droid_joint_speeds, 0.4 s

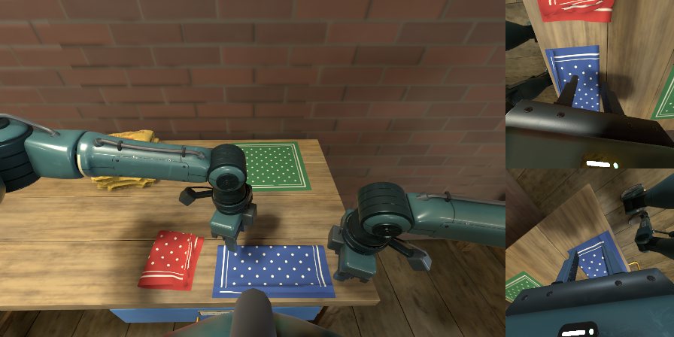R joints 66 55 -86 132 64 -87 5, 333 -182 897, 10 0 -100, -95 30 -9, 43. L joints 86 23 -102 107 83 -77 -22, 390 37 905, 0 -3 -100, 96 -30 1, 43. Torso joints 426. Base. Head 0 42. Camera 113 0 1360, 74 0 -67, 0 -100 0

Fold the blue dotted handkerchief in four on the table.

[-0.11, 0.12, 0.07, 0.14, -0.09, -0.03, 0.66, 0.61, -0.03, -0.34, 0.10, -0.58, 0.27, -0.12, -0.94, 0.61, 0.000, 0.000, 0.000, 0.000, 0.00, 0.00]
